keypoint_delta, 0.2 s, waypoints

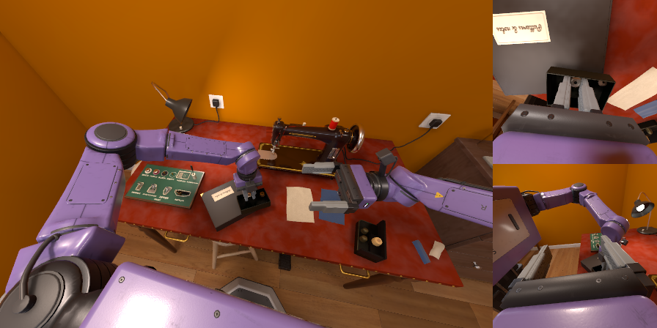R 155 360 226, -100 7 4, 4 -1 100, 94. L 12 620 343, 7 99 -13, 96 -4 27, 19. Base. Camera 693, 0 78 63, 100 0 0

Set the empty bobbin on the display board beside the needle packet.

R500500500 L500481502492501499504500502 B500500500
